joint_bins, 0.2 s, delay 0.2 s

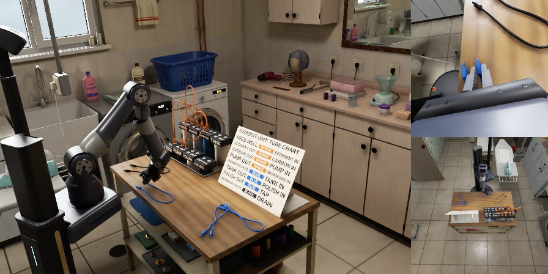R joints 28 55 107 59 49 20, 409 -21 28, 16 65 -74, 98 -20 3, 13. Torso joints 531. Base. Camera -859 -1200 935, 78 50 -37, 51 -86 -6

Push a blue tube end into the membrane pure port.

121 98 131 107 124 126 0 128 128 128 128
